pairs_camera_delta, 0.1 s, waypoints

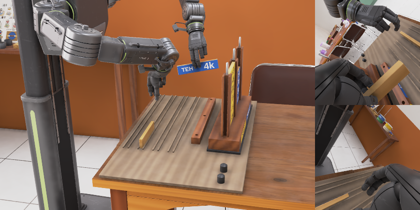R -9 -34 1525, 4 92 39, -28 -37 89, 31, tips 13 17 105, 20 61 106, 6 61 105, -8 34 55, -18 33 50. L 145 -149 1637, 21 92 32, 12 -35 93, 6, tips 13 -30 104, 20 -49 105, 5 -48 106, -8 -36 48, -18 -35 43. Base. Camera 1479, -3 -93 -38

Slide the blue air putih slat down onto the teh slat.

R: position x=-14 y=+24 z=+10 rotation rx=-0.8 ry=-11.9 rz=-5.2 thumb thumb_x=+0 thumb_y=-1 thumb_z=+0 index index_x=+0 index_y=+0 index_z=+0 middle middle_x=+0 middle_y=+0 middle_z=+0 little little_x=+0 little_y=+0 little_z=-1 | L: position x=+14 y=-21 z=-3 rotation rx=-3.2 ry=-12.0 rz=-4.7 grip=-6 thumb thumb_x=+2 thumb_y=-17 thumb_z=-7 index index_x=-2 index_y=+8 index_z=-3 middle middle_x=+0 middle_y=+10 middle_z=-5 ring ring_x=+0 ring_y=+2 ring_z=+2 little little_x=+0 little_y=+0 little_z=+0 | base forward=+0 left=+0 turn_left=+0.0
